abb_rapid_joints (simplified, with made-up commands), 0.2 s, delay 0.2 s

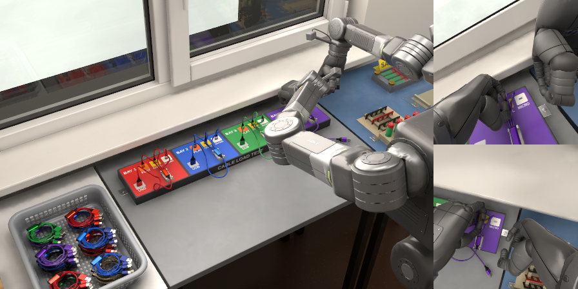R joints 85 1 -33 1 48 -89 21, 602 -156 73, -66 42 -62, 63 -13 -76, 9, tips 18 30 106, 17 64 108, 6 43 74, -10 40 66, -21 39 59. L joints 71 1 -81 57 31 -53 74, 651 -80 37, 10 -23 -97, -99 -4 -10, 0, tips 16 -37 106, 19 -53 108, 6 -45 63, -10 -43 56, -22 -42 51. Torso joints 243. Base. Camera -462 888 1160, 64 -38 -67, -51 -86 0
T_ROB_R: MoveAbsJ [84.9,1.4,-32.8,0.7,47.6,-89.4,20.6], v10, fine, tool0;
T_ROB_R: g_MoveTo 9.3;
T_ROB_R: Set_thumb [17.6,29.5,106.3];
T_ROB_R: Set_index [17.5,64.5,108.1];
T_ROB_R: Set_middle [6.5,43.2,73.8];
T_ROB_R: Set_ring [-10.0,40.2,66.3];
T_ROB_R: Set_little [-21.5,39.3,59.1];
T_ROB_L: MoveAbsJ [71.4,1.3,-80.6,56.6,30.6,-53.4,74.3], v10, fine, tool0;
T_ROB_L: g_MoveTo 0.0;
T_ROB_L: Set_thumb [16.2,-36.8,106.4];
T_ROB_L: Set_index [19.5,-53.0,107.9];
T_ROB_L: Set_middle [6.4,-44.5,62.7];
T_ROB_L: Set_ring [-9.8,-43.5,55.5];
T_ROB_L: Set_little [-22.1,-42.0,50.5];
Set_torso [243.3];
Set_base [0.0,0.0,0.0];

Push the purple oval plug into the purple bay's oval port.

T_ROB_R: MoveAbsJ [84.9,1.4,-32.8,0.6,47.6,-89.3,20.6], v10, fine, tool0;
T_ROB_R: g_MoveTo 9.2;
T_ROB_R: Set_thumb [17.6,30.0,106.3];
T_ROB_R: Set_index [17.4,64.3,107.2];
T_ROB_R: Set_middle [6.5,43.3,74.0];
T_ROB_R: Set_ring [-10.0,40.2,66.4];
T_ROB_R: Set_little [-21.3,39.3,59.2];
T_ROB_L: MoveAbsJ [71.3,1.4,-80.6,56.7,30.5,-53.3,74.4], v20, fine, tool0;
T_ROB_L: Set_thumb [18.5,-47.3,101.4];
T_ROB_L: Set_index [20.7,-44.5,102.7];
T_ROB_L: Set_middle [6.3,-44.6,62.6];
T_ROB_L: Set_ring [-9.9,-43.6,55.6];
T_ROB_L: Set_little [-21.3,-42.0,50.8];
Set_base [0.1,0.1,0.0];
